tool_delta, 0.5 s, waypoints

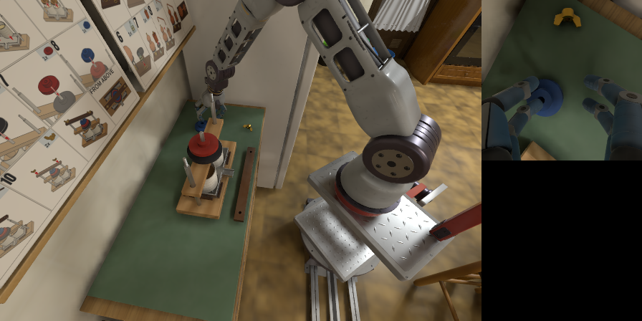R -139 627 744, -28 94 20, 88 17 45, 59, tips 18 -38 146, 18 37 146, -18 38 146, -18 -36 146. Base. Camera 688, 0 79 61, 100 0 0

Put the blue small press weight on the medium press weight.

R489474500492482490490t500505500i500495500m500495500r500503500
